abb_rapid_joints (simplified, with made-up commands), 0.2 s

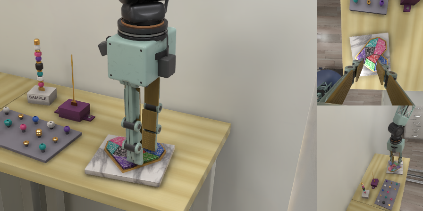R joints -45 47 103 -1 31 -38, 584 546 50, 0 -1 -100, 99 -10 0, 46. Torso joints 154. Camera -129 234 560, 82 32 -47, 38 -92 3
MoveAbsJ [-44.9,47.0,102.8,-1.1,30.8,-38.2], v10, fine, tool0;
g_MoveTo 46.0;
Set_torso [153.7];

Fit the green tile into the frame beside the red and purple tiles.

MoveAbsJ [-44.8,46.1,102.7,-1.0,31.7,-37.8], v60, fine, tool0;
g_MoveTo 86.0;
